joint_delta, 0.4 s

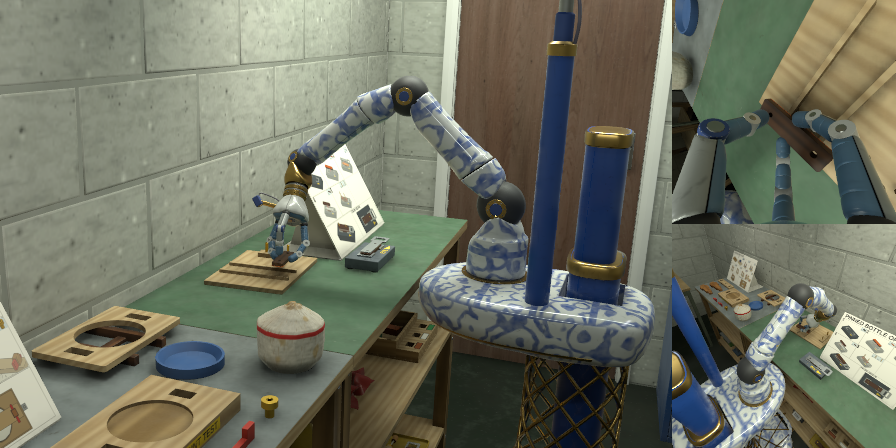R joints 2 39 5 92 40 61 61, 546 169 69, -9 60 -79, 11 -78 -61, 32, tips 0 -28 147, 19 9 147, -20 10 147. Torso joints 512. Base. Camera -245 1772 619, 36 -90 -26, -92 -38 3

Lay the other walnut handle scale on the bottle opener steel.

R463480485411323636425485t500501500i488499495m512498495 B500500500
